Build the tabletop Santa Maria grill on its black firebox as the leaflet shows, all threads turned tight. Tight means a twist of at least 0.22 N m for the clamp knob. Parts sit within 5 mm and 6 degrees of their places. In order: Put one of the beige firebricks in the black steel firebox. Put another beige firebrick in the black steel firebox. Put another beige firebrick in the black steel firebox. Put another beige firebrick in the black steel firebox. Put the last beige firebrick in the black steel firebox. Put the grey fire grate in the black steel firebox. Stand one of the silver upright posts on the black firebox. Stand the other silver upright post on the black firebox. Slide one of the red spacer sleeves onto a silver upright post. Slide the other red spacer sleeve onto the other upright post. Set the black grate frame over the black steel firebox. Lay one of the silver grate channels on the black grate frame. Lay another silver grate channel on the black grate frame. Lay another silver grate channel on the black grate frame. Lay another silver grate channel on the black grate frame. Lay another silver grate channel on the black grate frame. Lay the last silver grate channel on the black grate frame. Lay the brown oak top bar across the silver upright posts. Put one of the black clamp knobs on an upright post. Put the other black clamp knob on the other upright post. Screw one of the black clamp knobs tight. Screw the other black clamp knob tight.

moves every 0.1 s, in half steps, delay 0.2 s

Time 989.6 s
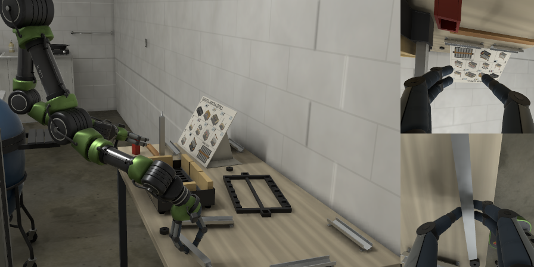C515 R496659545514599493411509456013t500485644i512516646m488516646e402582583 L436638743579539548449498586052t500535645i512466646m488466647e320589710

R492444590479468464500 L426520641485476519500
R492440598479468464500 L420520638486478516500
R493438605479470464500 L414522634487482514500
R492436607478470462500 L415524632488484511500
R491436610478470462500t500528484m500473487 L432534625488486508500
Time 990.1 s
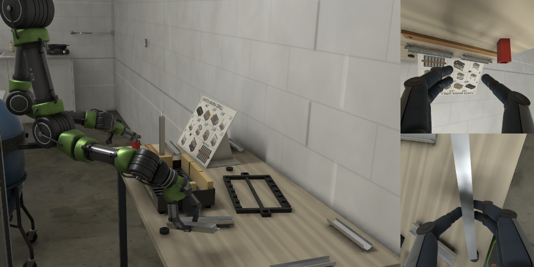C515 R496649560539591485426521436013t500485644i512516646m488516646e386588594 L422643770564554554436498577052t500535645i512466646m488466647e318589704

R490434608480470461500 L455542613489488505500
R490434608481468463500 L480542589493490504500
R489436605481468463500 L499536564495492503500
R489438602480470461500 L505522536
R488444599482470460500
